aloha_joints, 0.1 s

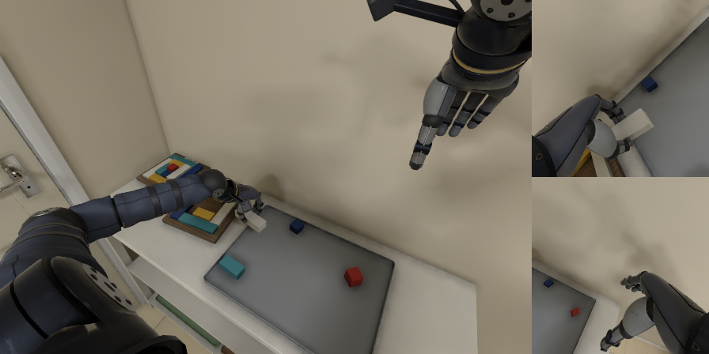R joints 114 9 -77 90 -103 100 -101, 506 55 1302, 0 0 -100, 100 0 0, 96, tips 15 -12 123, 21 106 124, 4 106 125, -13 107 122, -28 104 102. L joints 11 65 -23 99 52 -47 19, 518 417 892, 2 0 -100, -100 8 -2, 31, tips 15 -24 124, 24 -70 126, 6 -70 125, -10 -42 56, -22 -42 51. Torso joints 770. Base. Camera 118 52 1492, 62 47 -63, 60 -80 0
[0.185, 1.136, -0.407, 1.736, 0.914, -0.818, 0.329, 0.32, 0.015, -0.024, 0.124, 0.024, -0.070, 0.126, 0.006, -0.070, 0.125, -0.010, -0.042, 0.056, -0.022, -0.042, 0.051, 1.991, 0.153, -1.350, 1.569, -1.796, 1.752, -1.771, 1.00, 0.015, -0.012, 0.123, 0.021, 0.106, 0.124, 0.004, 0.106, 0.125, -0.013, 0.107, 0.122, -0.028, 0.104, 0.102, 0.770, 0.000, 0.000, 0.000]

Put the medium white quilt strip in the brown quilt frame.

[0.142, 1.136, -0.360, 1.751, 0.798, -0.863, 0.522, 0.17, 0.016, -0.035, 0.122, 0.023, -0.064, 0.124, 0.006, -0.065, 0.124, -0.011, -0.043, 0.056, -0.022, -0.042, 0.051, 1.991, 0.153, -1.350, 1.569, -1.796, 1.752, -1.770, 1.00, 0.015, -0.012, 0.123, 0.021, 0.106, 0.124, 0.004, 0.106, 0.125, -0.013, 0.107, 0.122, -0.028, 0.104, 0.102, 0.770, 0.000, 0.000, 0.000]
